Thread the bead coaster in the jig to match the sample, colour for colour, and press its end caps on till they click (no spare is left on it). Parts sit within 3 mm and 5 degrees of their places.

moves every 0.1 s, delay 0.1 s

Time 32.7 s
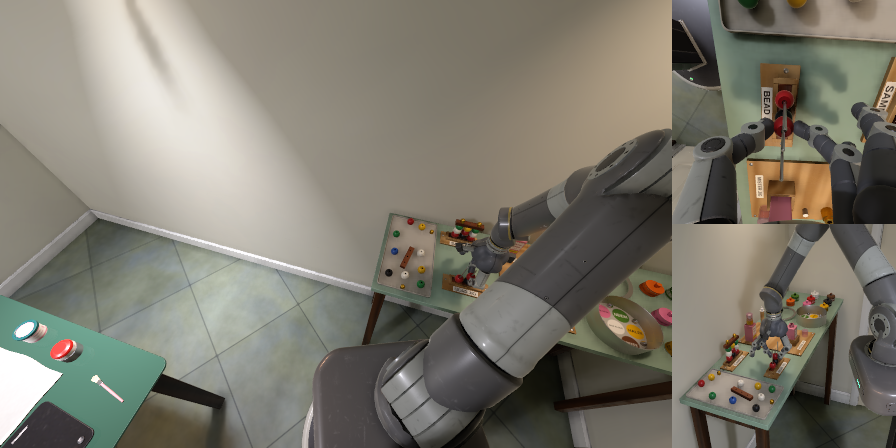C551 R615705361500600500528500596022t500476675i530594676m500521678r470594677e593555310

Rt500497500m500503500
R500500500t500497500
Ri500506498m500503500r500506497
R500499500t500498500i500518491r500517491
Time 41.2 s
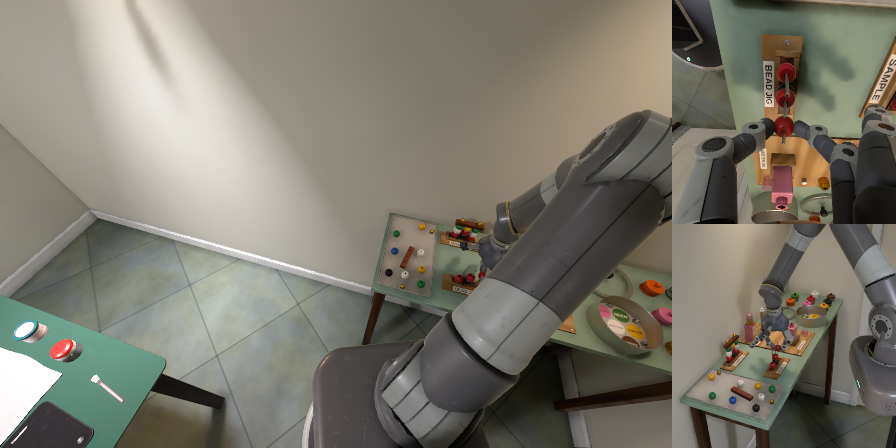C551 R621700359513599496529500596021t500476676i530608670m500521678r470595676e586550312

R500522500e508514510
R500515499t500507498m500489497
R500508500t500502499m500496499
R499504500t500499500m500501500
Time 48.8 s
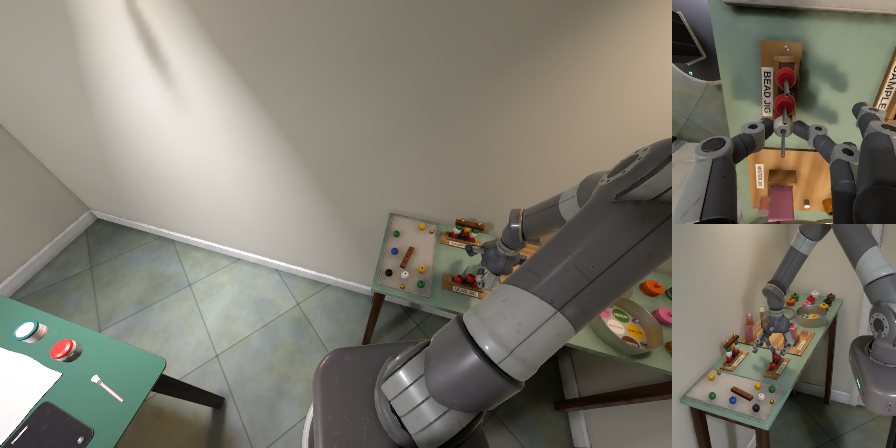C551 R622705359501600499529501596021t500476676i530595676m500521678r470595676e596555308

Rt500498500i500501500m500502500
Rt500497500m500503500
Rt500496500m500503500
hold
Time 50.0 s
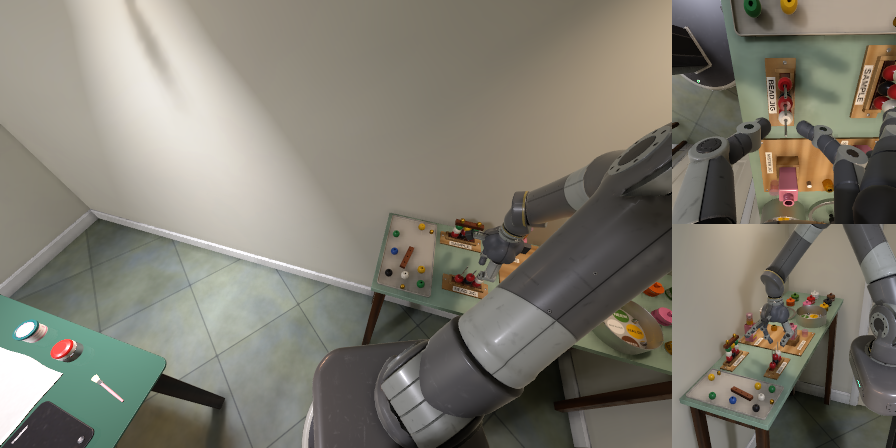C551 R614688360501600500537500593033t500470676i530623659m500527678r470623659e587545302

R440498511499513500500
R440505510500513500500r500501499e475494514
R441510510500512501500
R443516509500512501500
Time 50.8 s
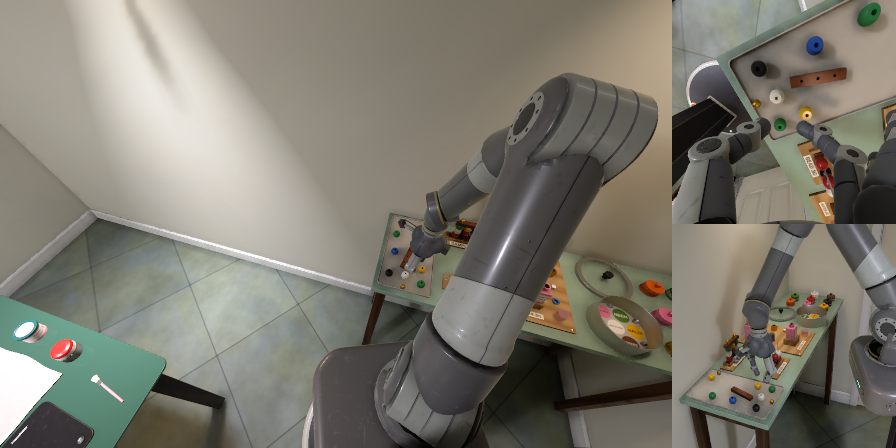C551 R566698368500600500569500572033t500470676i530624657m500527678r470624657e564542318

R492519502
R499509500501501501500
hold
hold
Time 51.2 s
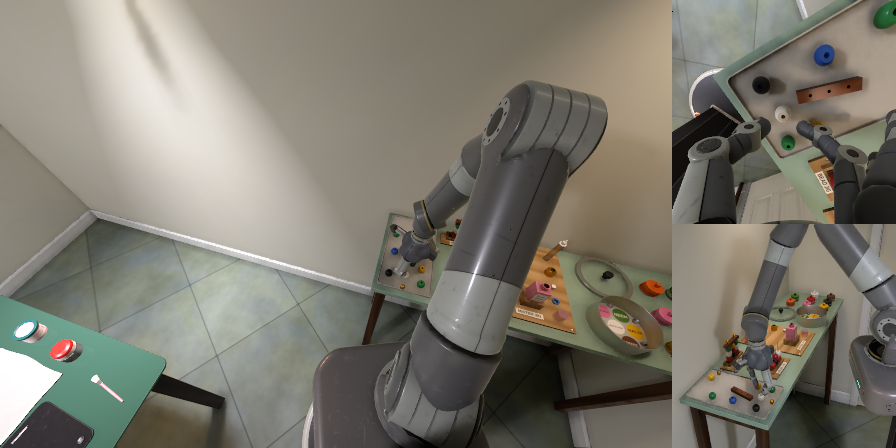C551 R562705368500600500573500568033t500470676i530624657m500527678r470624657e561547325

R500500500
R500502500
R500508499
R500515499
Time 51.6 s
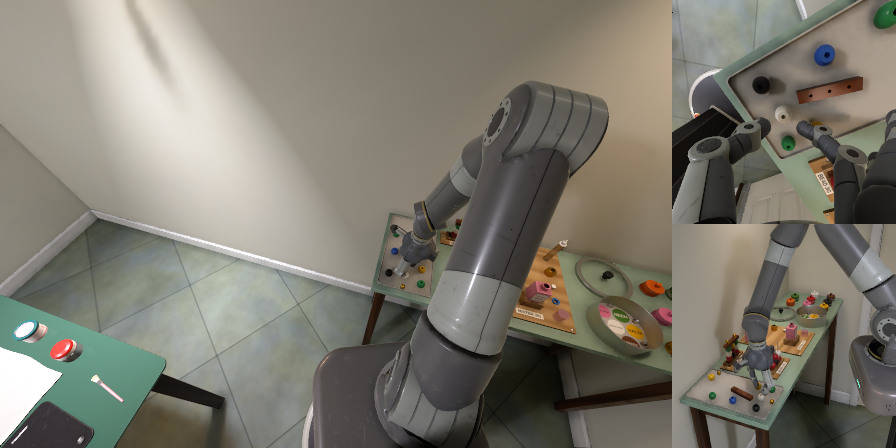C551 R562706369500600500573500569033t500470676i530624657m500527678r470624657e562547326

R500519500
R500518501
R500514500
R500510499t500504500m500496500
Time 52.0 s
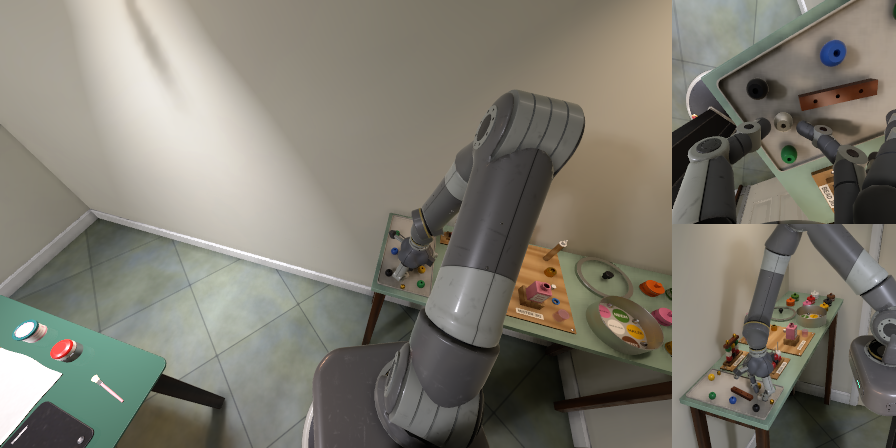C551 R562714368500600500573500569033t500470676i530624657m500527678r470624657e562552331

R500507500t500505500m500495500
R500505500m500495500
Rt500505500m500495500
Rt500501500m500499500
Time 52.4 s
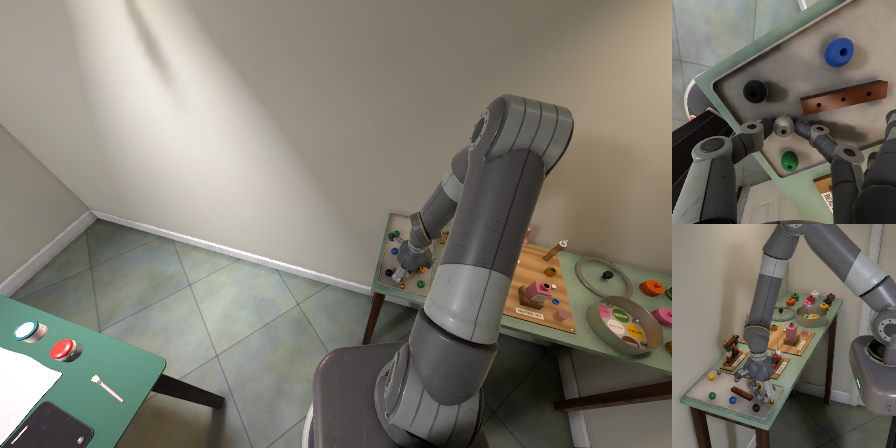C551 R562716368500600500573500569025t500474676i530624657m500523678r470624657e562555333

Rt500503499i500498502m500494498r500498502
Rt500507498i500495505m500488496r500493506
R500499500t500509496i500493506m500485494
R500493500t500509497i500492506r500492506
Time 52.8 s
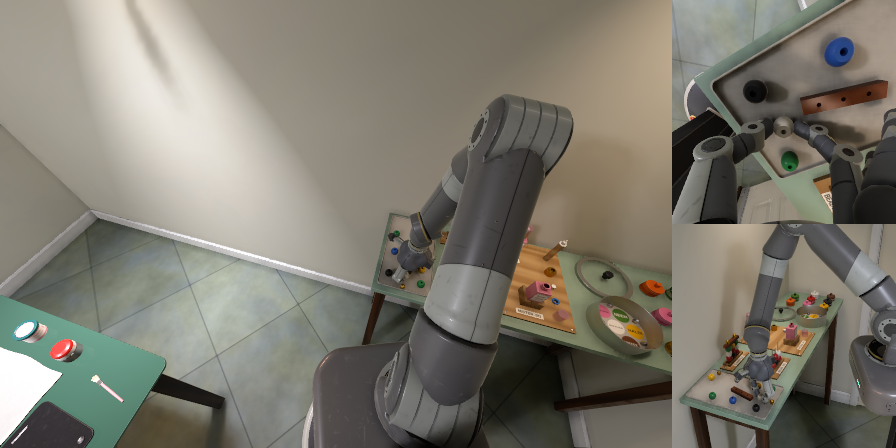C551 R562716368500600500573500569022t500475676i530622659m500521678r470621660e562555333

R502486500500499500500t500510497i500492506m500486495r500492506
R508475499500495500500i500492506r500492506
R516466498500490500500i500492505r500492505
R528464496500486500500i500492505r500492505
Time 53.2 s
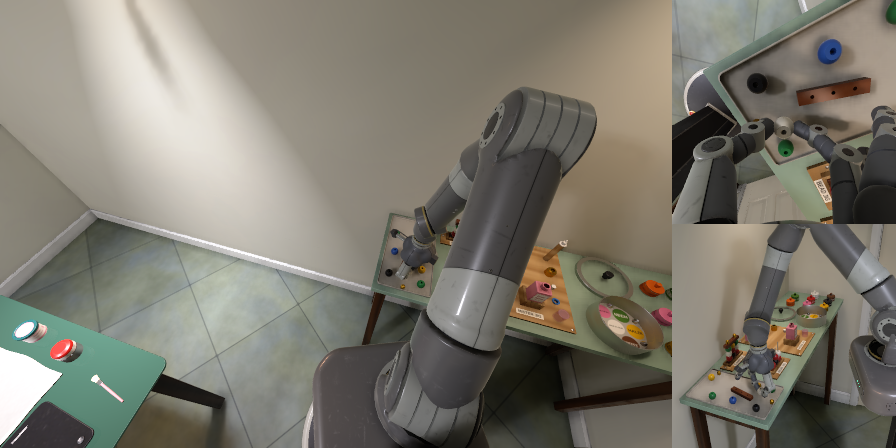C551 R564708368500600500569500572021t500476675i530612667m500521678r470612667e563550328

R537468495500484500500i500492505r500492505e525485465
R542472495499484500500i500492505r500492505e526490467
R545475495499485500500i500492505r500492504
R546478495500485500500
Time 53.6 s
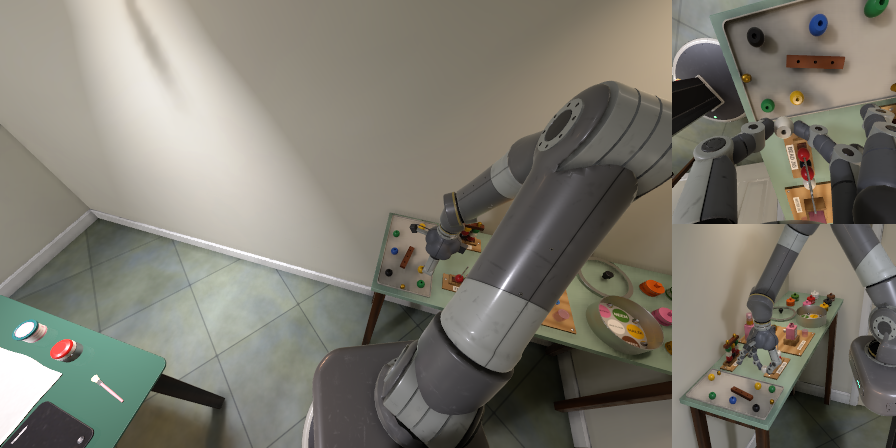C551 R580694366500600500550500587021t500476675i530602673m500521678r470602673e572543314

R547481495500485500500
R546485495499488500500i500499500r500496501
R541489495499491500500
R530494496500495500500
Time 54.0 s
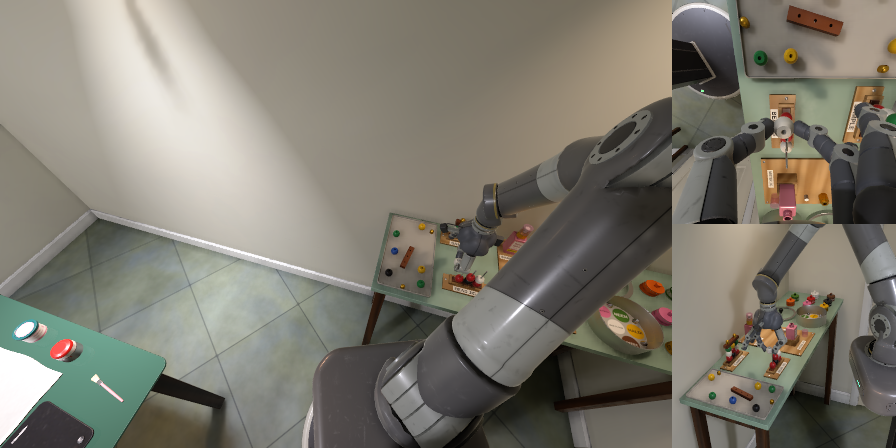C551 R600686364500600500532500595021t500476675i530598676m500521678r470596676e580542304

R518498497500498500500i500498500
R509500499
Ri500497501
hold
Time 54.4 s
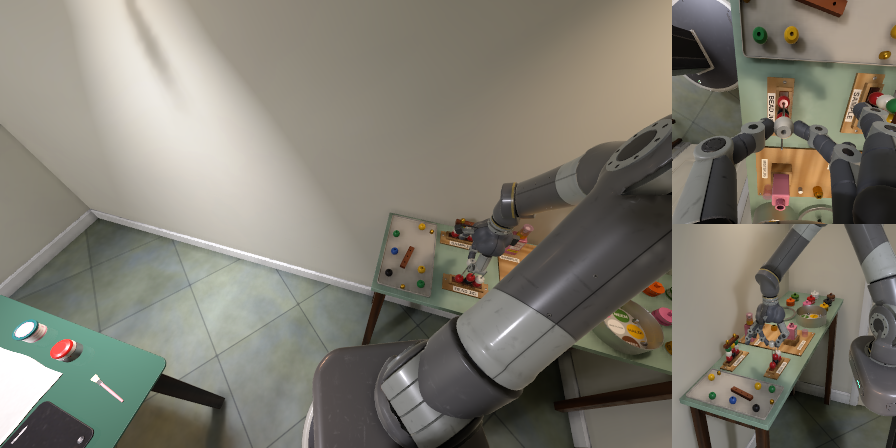C551 R608685363500600500528500596021t500476675i530596676m500521678r470594676e584543301

hold
R499503500
R498505500500500499500
R498507500
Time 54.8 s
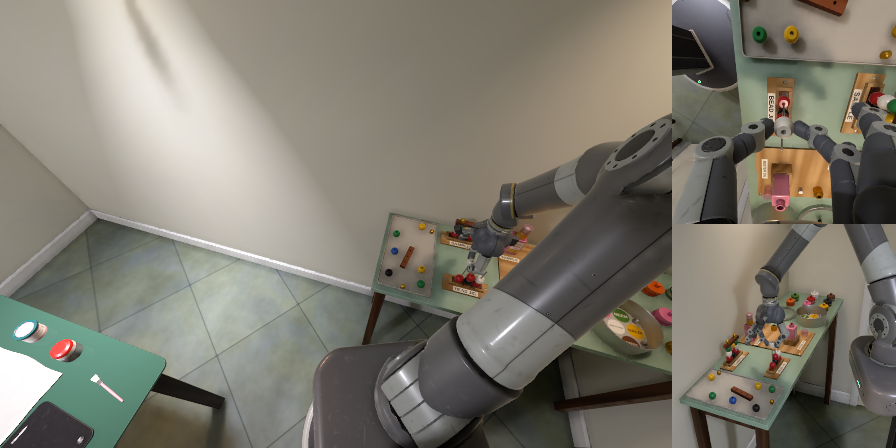C551 R608686363500600500529500596021t500476675i530594676m500521678r470594676e584543302

R499507500
R500508500
R500509500
R500514500
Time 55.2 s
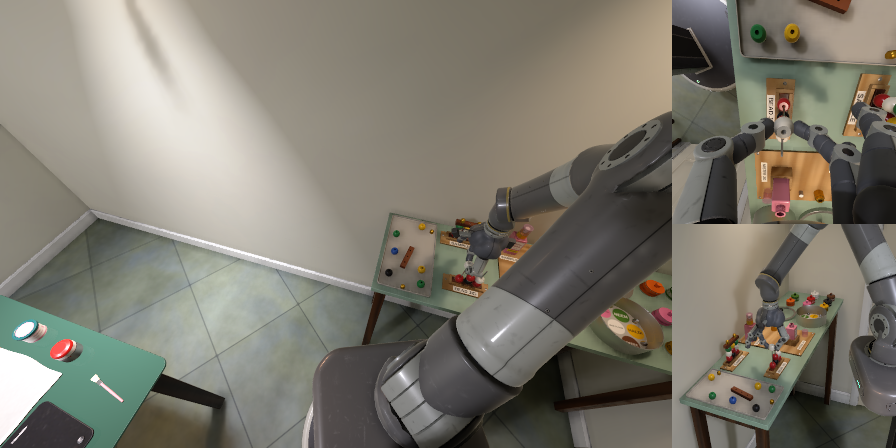C551 R607689363501600500529500596021t500476675i530594676m500521678r470594676e585544303

R500519500
R500525500
R500527500e512516512
R500523500
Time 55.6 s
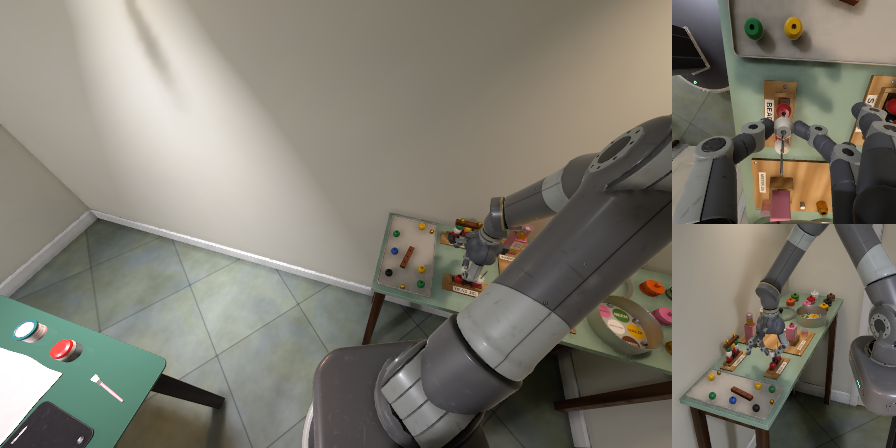C551 R607699363501600500528500596021t500476675i530594676m500521678r470594676e588549308

R500516500t500507498m500489497
R500510500t500502499m500496499
R500504500t500499500m500501500
R500501500t500498500m500502500
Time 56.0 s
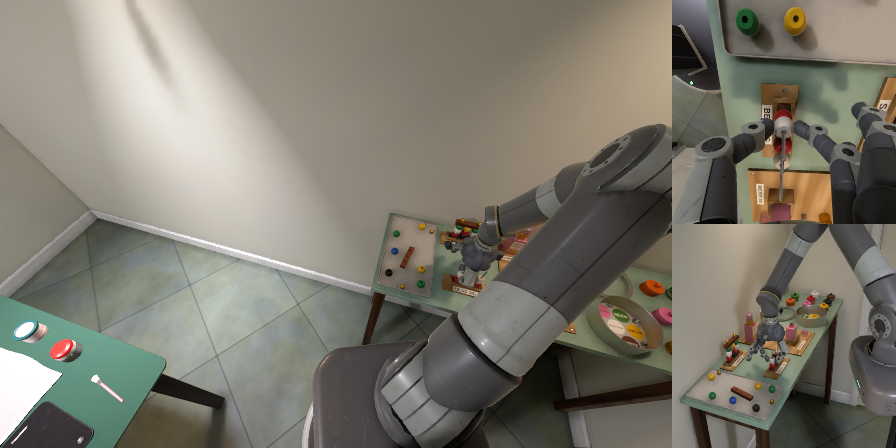C551 R607706363501600500529500596023t500476676i530594676m500522678r470594676e591554311

Rt500497500m500503500
Rt500496500m500503500
Ri500504498m500503500r500504498
Ri500515492r500514493
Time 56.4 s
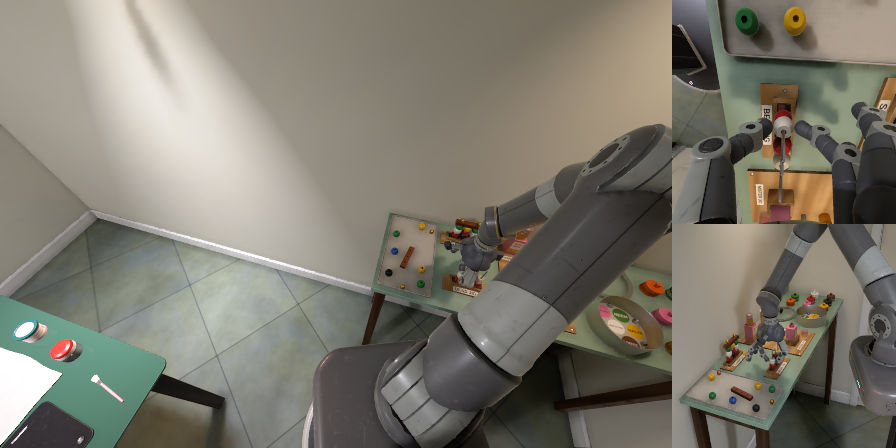C551 R607706363501600500528500596029t500472676i530594676m500525678r470594676e591554311

R500499500i500517491m500502500r500522487
R500494500i500516490r500520488
R499485500i500515490
R497473500500502500500i500513491r500508494
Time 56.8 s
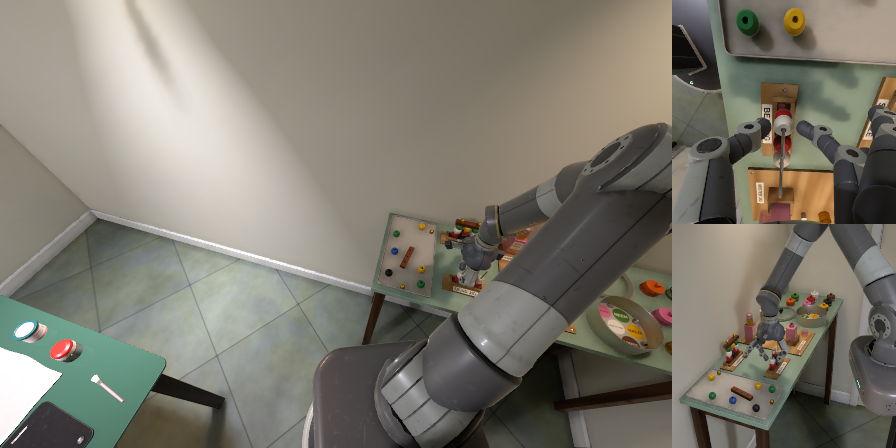C551 R607704363501600500529500596033t500471676i530612666m500527678r470616664e591553311

R492466499500505500500i500509493r500507494
R475479497500510500500i500504496
R457497496500515501500i500503497r500504497
R449509496499517501500i500504496
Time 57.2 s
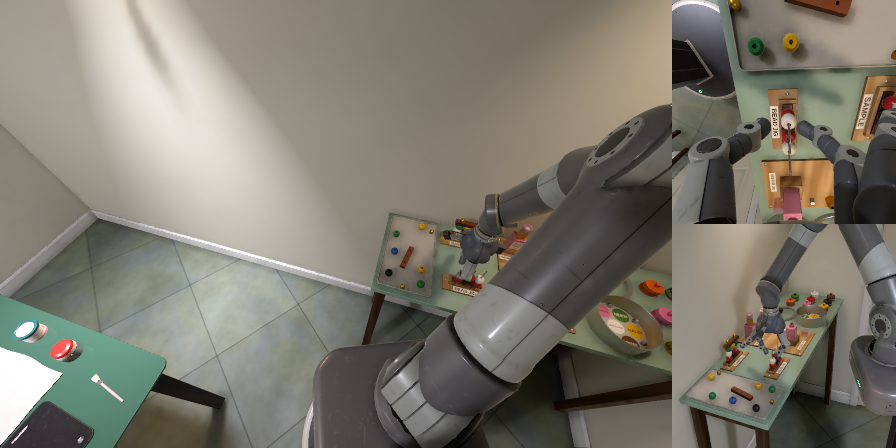C551 R600694363501600500539499592033t500471676i530621660m500527678r470623658e583545307

R450514495499517500500i500503497
R454517495500515500500
R461519496500514500500
R476518497500510501500i500503497
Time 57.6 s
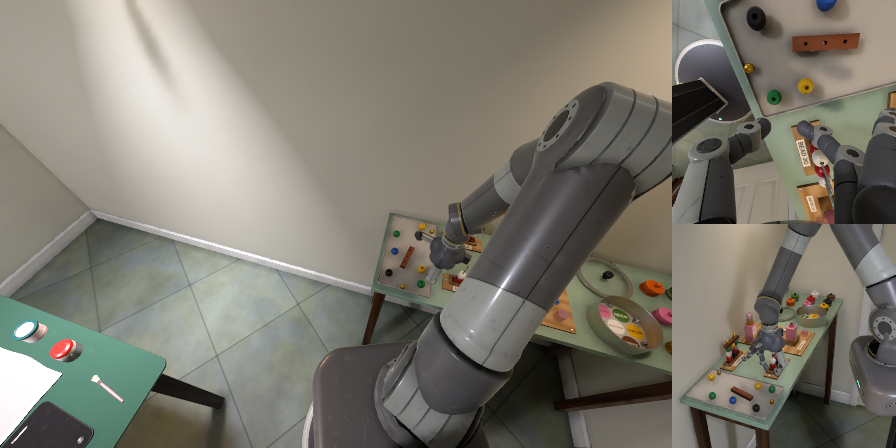C551 R579700360501600500561500580033t500471676i530620661m500527678r470625657e572543314

R490514499500505501500
R498507499i500503497
Ri500503497
R500500500i500503497
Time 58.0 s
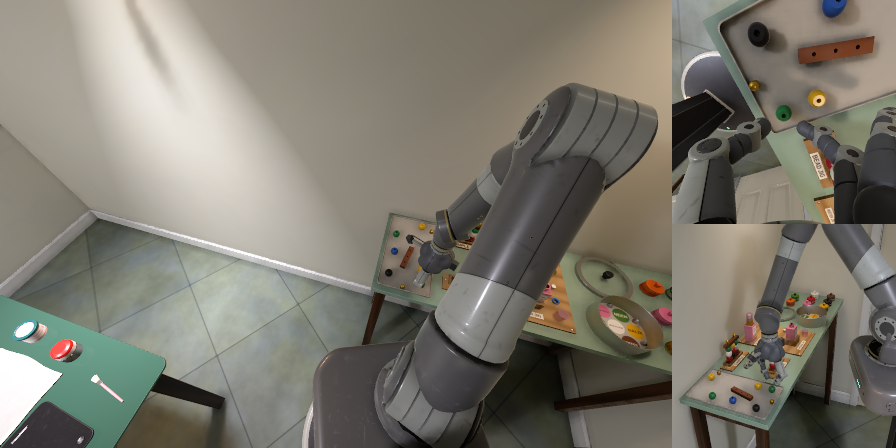C551 R574705359500600499566500575033t500471676i530619662m500527678r470625657e569546320

Ri500503497
R500502500i500503497
R500508500
R500515500i500505496
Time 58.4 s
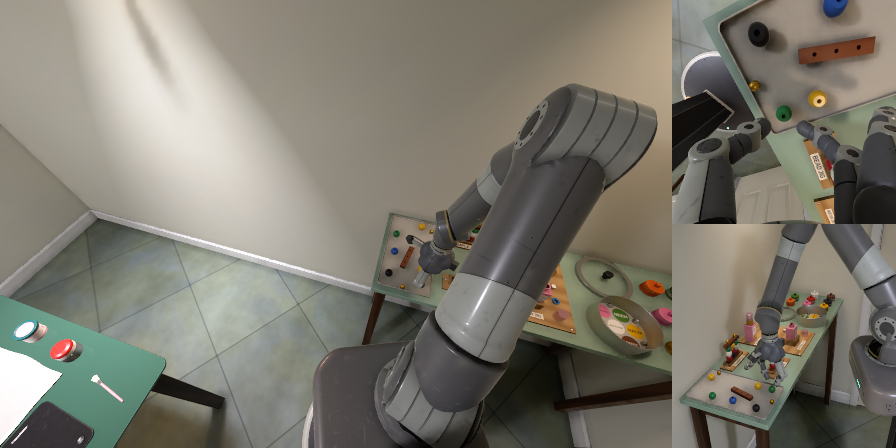C551 R574706359500600500566500575033t500471676i530616665m500527678r470625657e569546320

R501519501i500506495
R500518501
R500514500i500505496
R500510499t500504500i500506495m500495500
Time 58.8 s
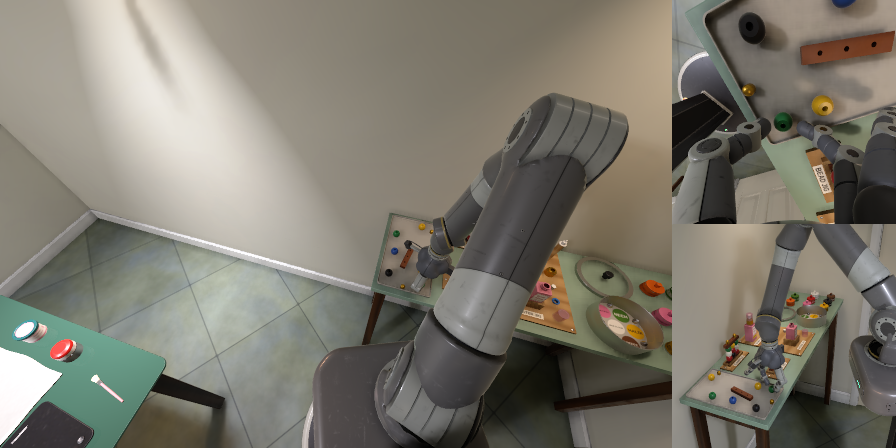C551 R574714360500600499566501575033t500471676i530619662m500527678r470625657e570551326

R500507499
R500504500t500505500i500503497m500494500
R500502500t500504500m500495500
Rt500501500
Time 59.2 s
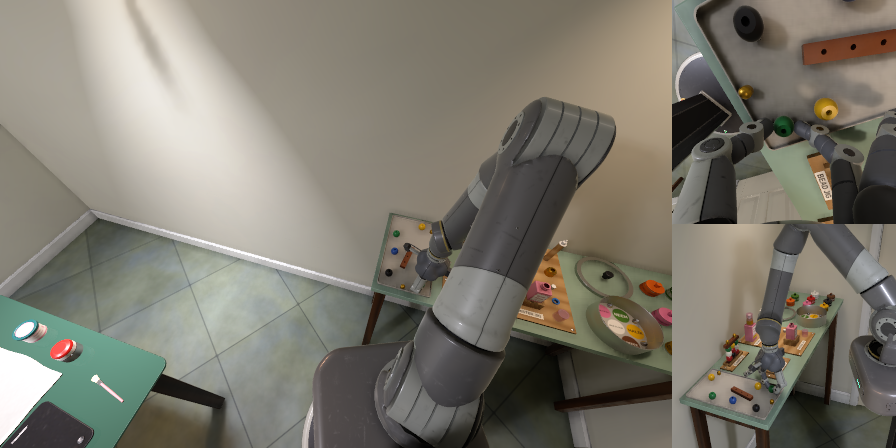C551 R574716359500600499566500575024t500475676i530623659m500523678r470625657e570553328

Rt500503499i500501499m500494498r500498501
Rt500506498i500499501m500489496r500494505
R499499500t500509497i500495504m500485494r500493506
R500493500i500492506r500492506e502495494
R501485499500499500500t500510497i500491507m500486495r500492506e503489487
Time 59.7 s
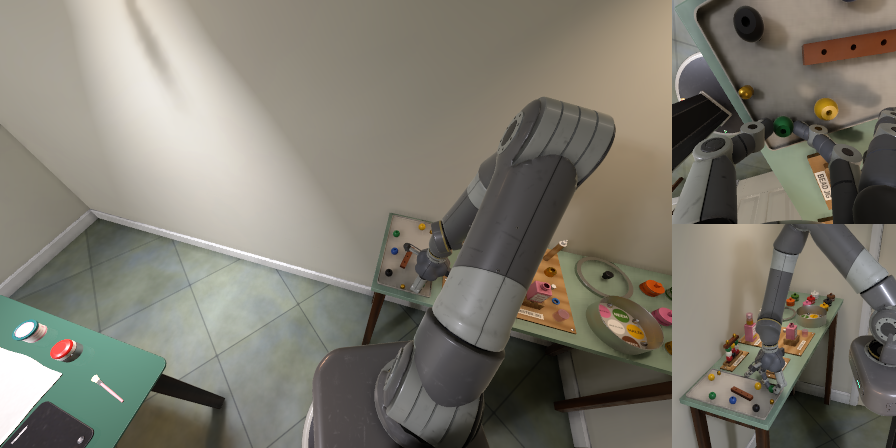C551 R574716359500600499566500575022t500475676i530620662m500521678r470620661e570553328

R507472496501495500500i500492506r500492506e504480474
R513462494500490500500i500492505r500492505e507475463
R524458494500486500500i500496502r500492505
R535461495500483500500i500498501r500492505
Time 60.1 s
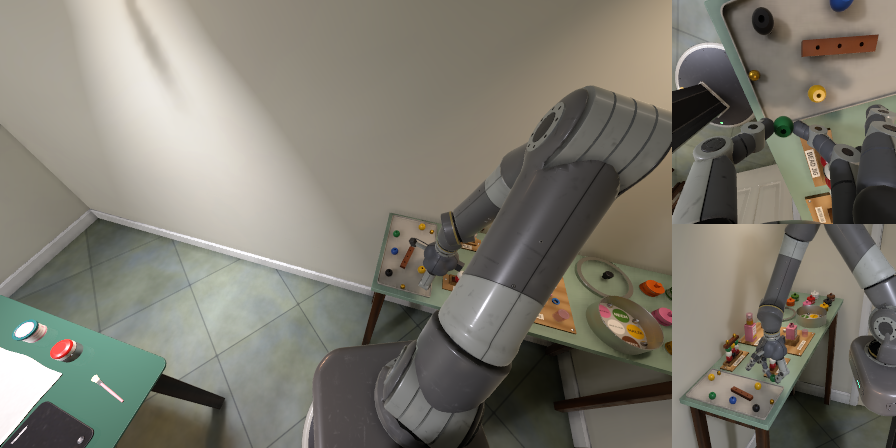C551 R579702358500600500558500582021t500476676i530607670m500521678r470609669e572546318

R543466498500482501500i500495503r500492505
R546471501499483501500i500493504r500492504
R546477507499486500500
R541484512500490500500r500495502
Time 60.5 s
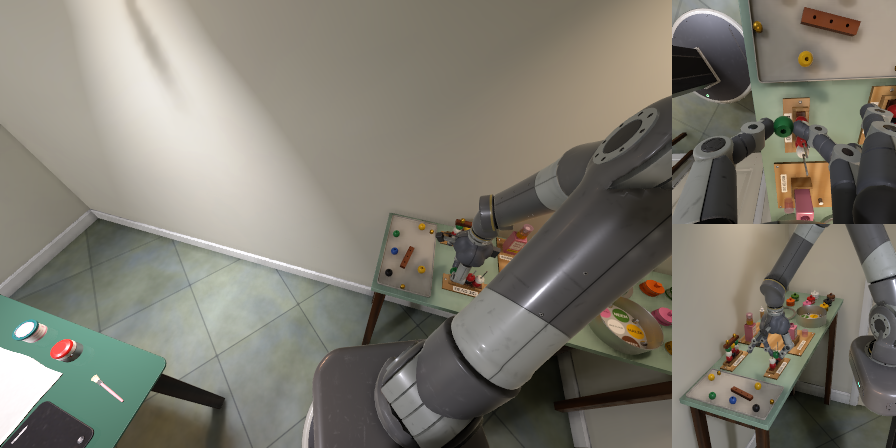C551 R597688358500600500535500594021t500476676i530602673m500521678r470599674e579540302

R529493514500495500500i500497501r500496502
R515499512
R505501507i500497501
Ri500496501
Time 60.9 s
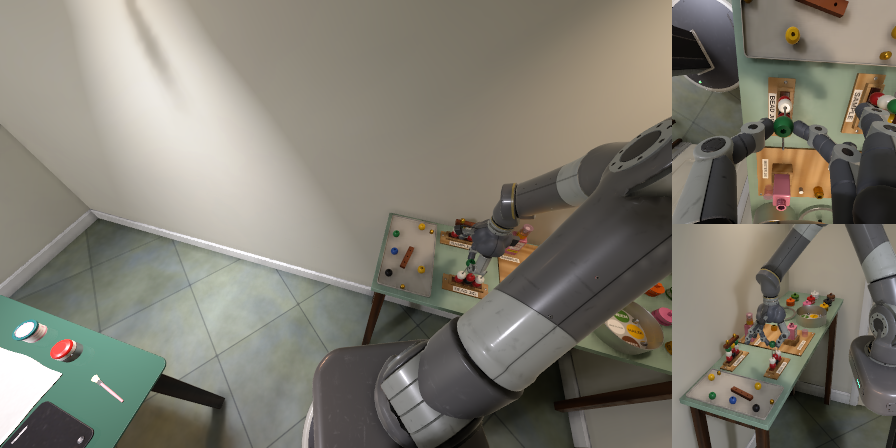C551 R607685363500600500528500596021t500476676i530598675m500521678r470595676e584543300

R500500500
hold
R500501500
R500503500500500499500
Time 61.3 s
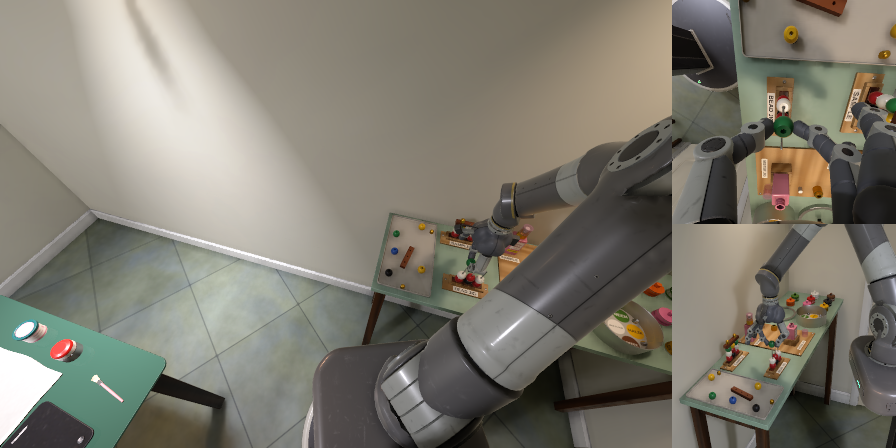C551 R608685363500600500529500596021t500476676i530594676m500521678r470594676e585543301

R500505500
R500507500
R500507500
R500508500
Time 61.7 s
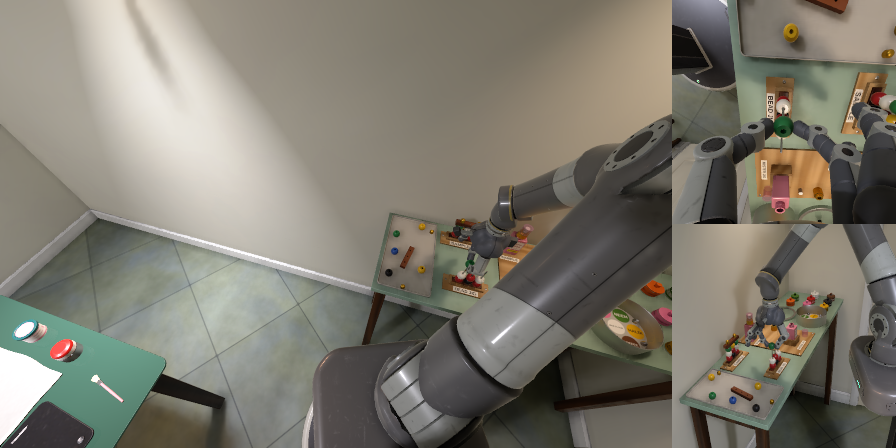C551 R608687363501600500529500596021t500476676i530594676m500521678r470594676e585544302

R500509499
R500514500
R500519500
R500519500e509511509
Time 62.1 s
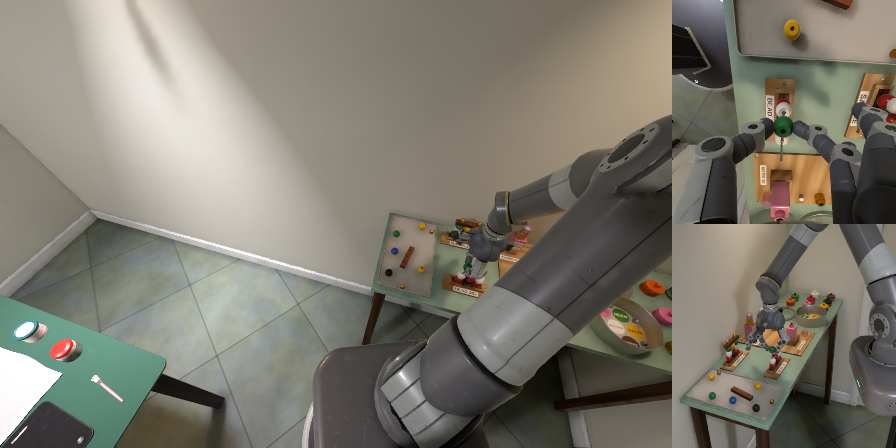C551 R608693363501600500528500596021t500476676i530594676m500521678r470594676e587546305

R500517500t500507498m500489497e508510507
R500511500t500502499m500496499e504507505
R499505500t500499500m500501500e501503503
R500501500t500498500m500502500e500501501
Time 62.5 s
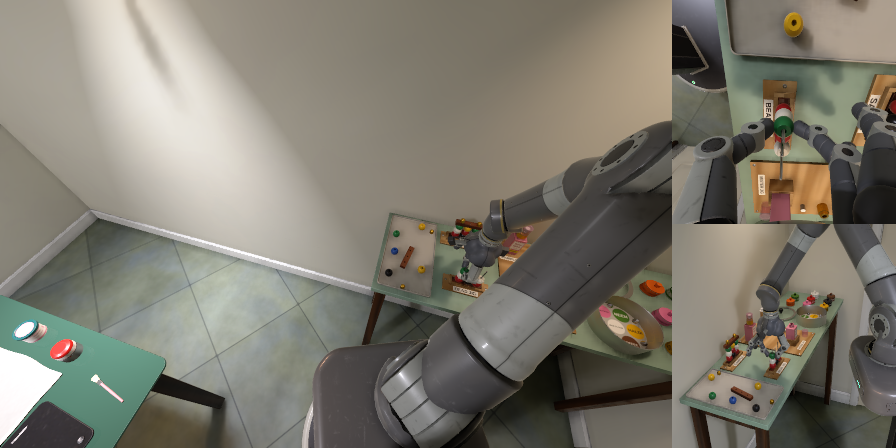C551 R608700363501600500529500596022t500475676i530594676m500521678r470594676e590550308

Rt500497500m500503500e500501501
R500500500t500496500m500503500
Ri500502499m500504500r500502499
R500500500499500500500i500514493r500516492
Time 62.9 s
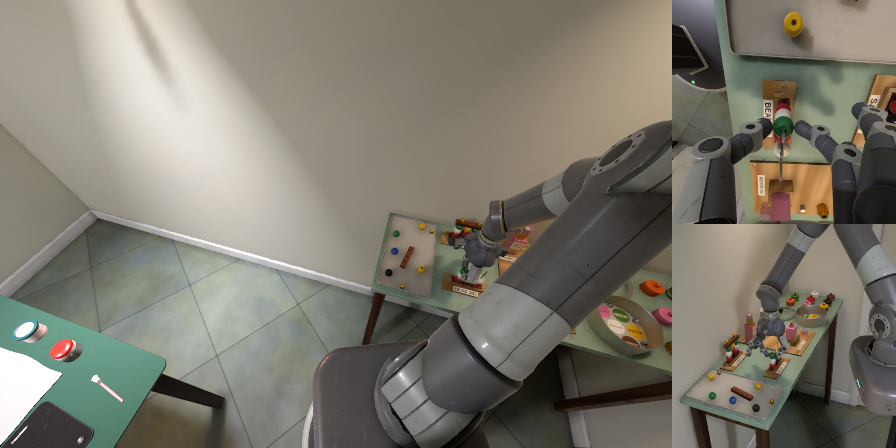C551 R608700363501600500529500596029t500472676i530594676m500525678r470594676e590550308

R500498500i500517491r500517491
R500492500500500500500i500520488r500516490
R497487501i500515490r500513491
R484485505i500512491r500513490
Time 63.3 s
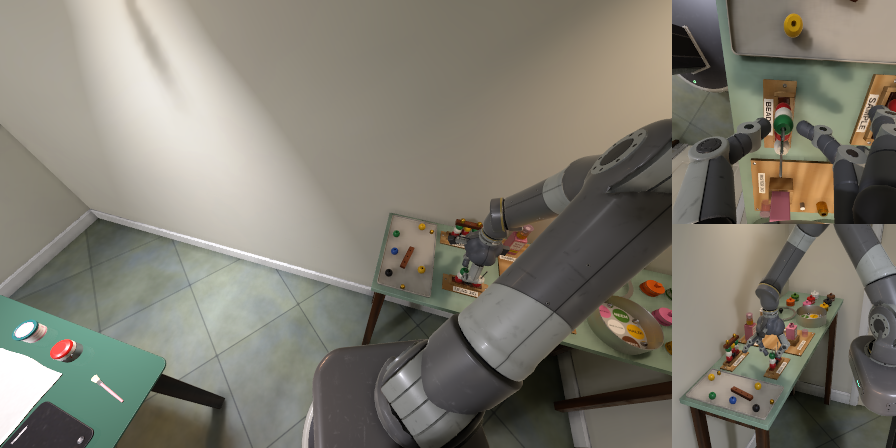C551 R608698363501600499529500596033t500471676i530611667m500527678r470610668e589550307

R469489511i500508493r500510492
R457499517500500500500i500505496r500505495
R450511519r500504497
R451518518r500504496e486508526
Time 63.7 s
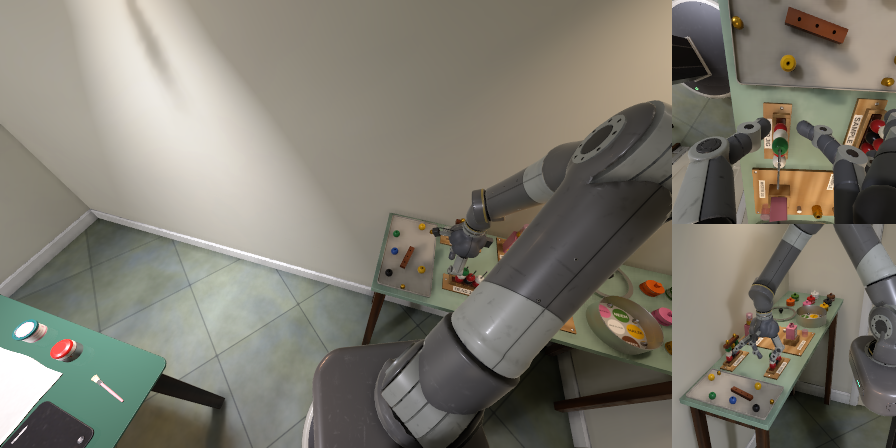C551 R593695369501600500529500596033t500471676i530624657m500527678r470621660e582546310

R458521515500500501500r500504497e490511525
R474519510e493511520
R488515504e497509513
R497508501i500500499r500499501e501505505
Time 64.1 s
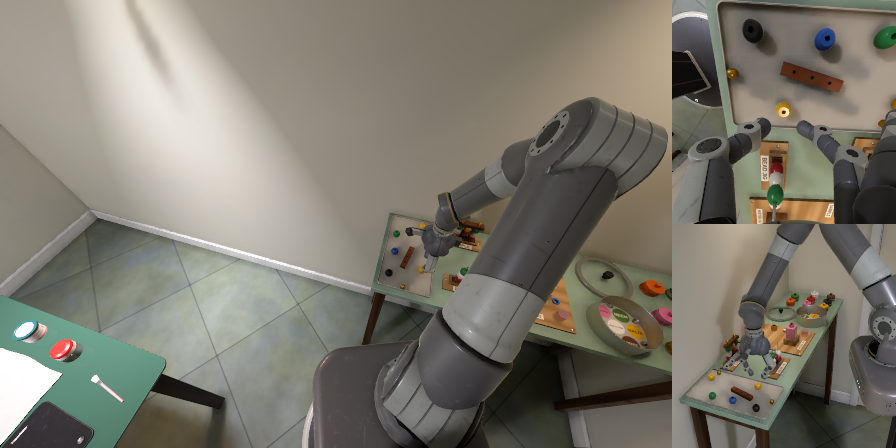C551 R578704374500600499529500596033t500471676i530624657m500527678r470625656e577550321

hold
Ri500501499
hold
R500501500
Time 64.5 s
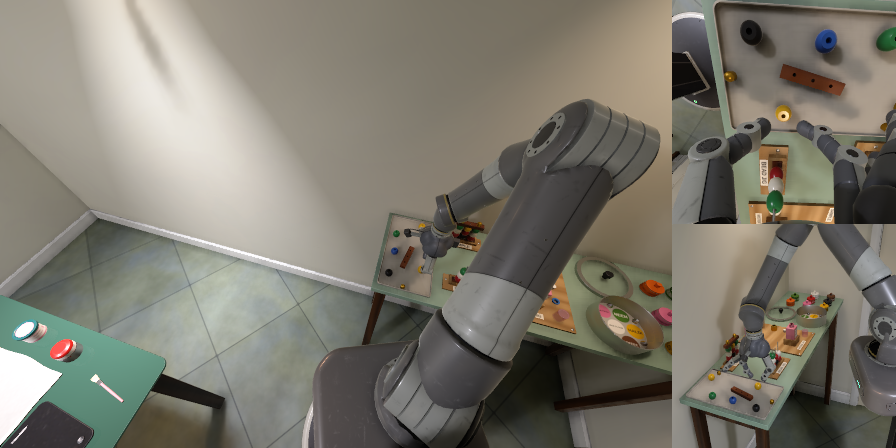C551 R578705374500600500529500596033t500471676i530625656m500527678r470625657e577552322

R500508500
R500516500
R500519500
R500518500
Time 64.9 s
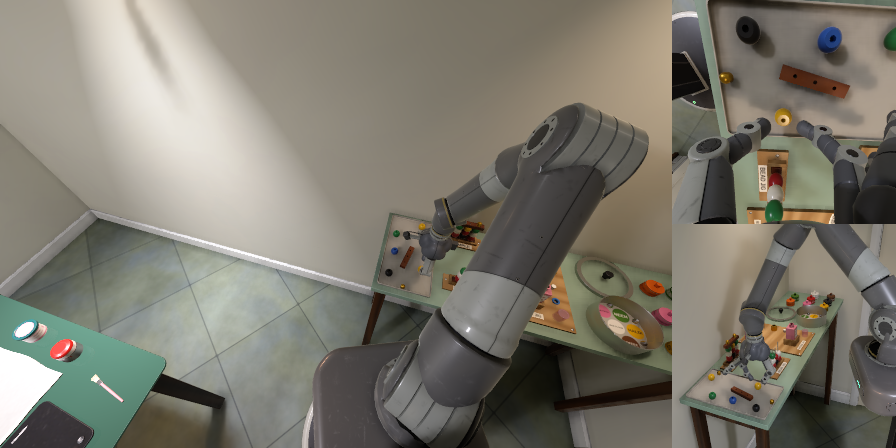C551 R578710374500600500529500596033t500471676i530625657m500527678r470625657e577554324

R500514500
R500511499t500504500m500495500
R500507500m500494500
R500504500t500504500
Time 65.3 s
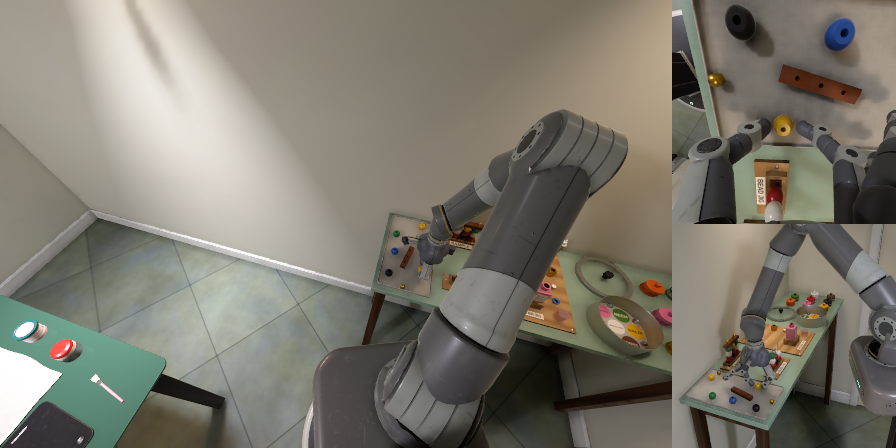C551 R578715374500600500529500596030t500472676i530625657m500525678r470625657e578558328

Rt500504500m500495499
Rt500501500
Rt500505499i500495504m500491497r500498502
Rt500508497i500493506m500485495r500493506
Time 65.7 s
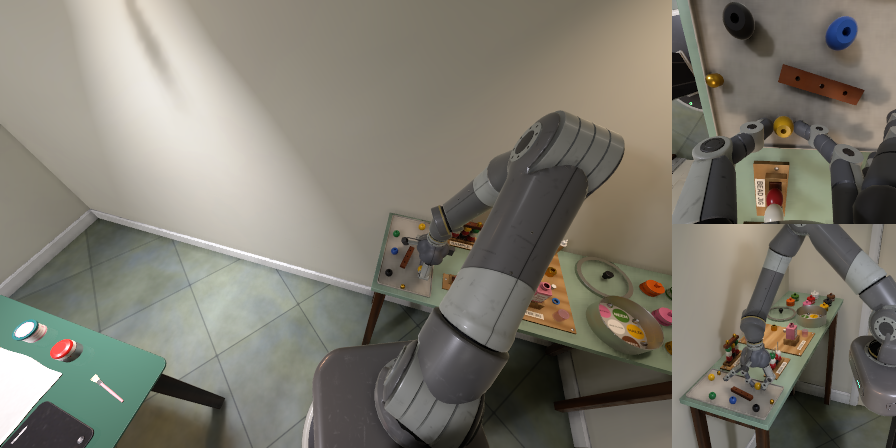C551 R578716374500600500529500596025t500474676i530625657m500522678r470625657e578559329

R500499500t500509497i500493506m500485495r500490508
R500493500t500510497i500492506m500485495r500491507
R501484499i500492506r500492506
R507469497i500492506r500492505
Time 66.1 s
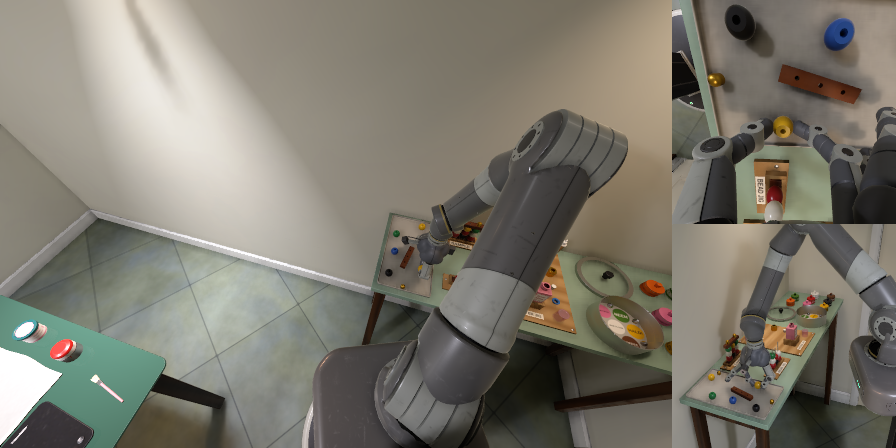C551 R578714374500600500529500596022t500475676i530616664m500521678r470615665e578558328

R516458494i500492505r500492505
R527455490i500492505r500492505
R538458486i500492505r500492505
R546463483i500492505r500492504
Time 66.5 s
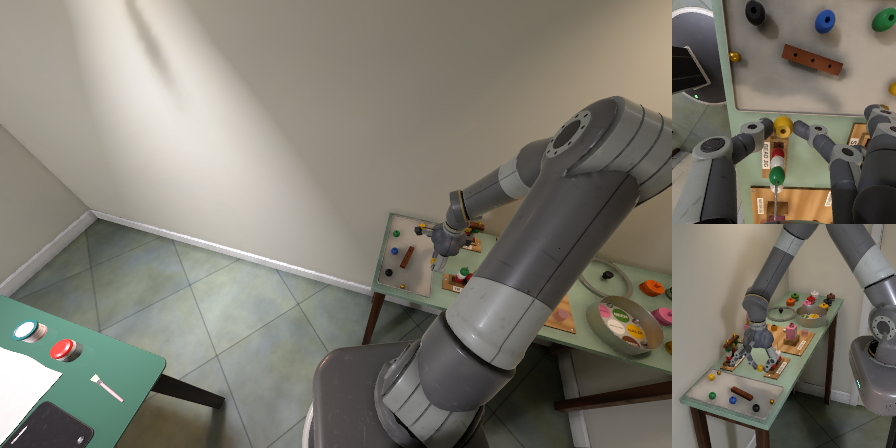C551 R586696371500600500529500596022t500475676i530606671m500521678r470605671e579548316

R550470482i500492504e515490466
R551480482
R547489483r500496502
R532499488i500497501r500496502
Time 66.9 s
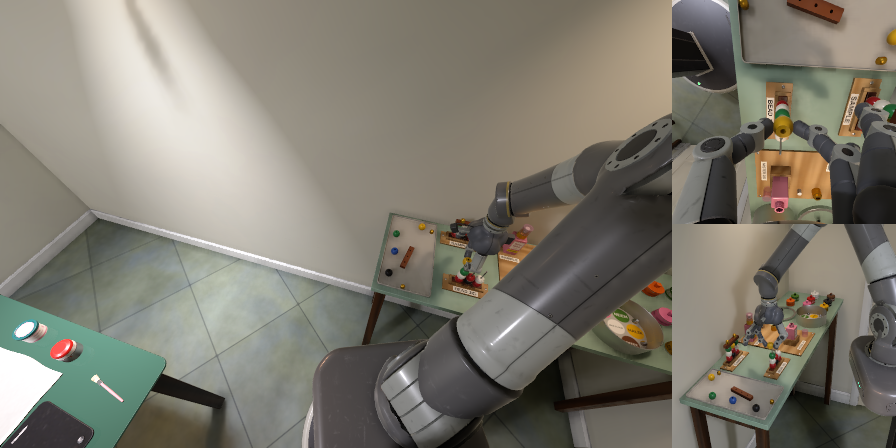C551 R608685364500600500529500596022t500475676i530597675m500521678r470598675e584543302

R517506494
R507506498
hold
R500500500
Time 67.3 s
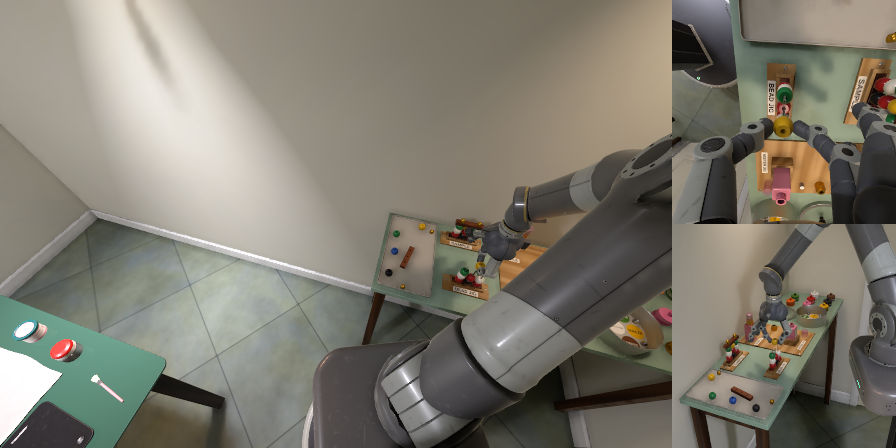C551 R615686361500600500529500596022t500475676i530595676m500521678r470595676e588545299

hold
hold
R499503500
R499506500
R499507500
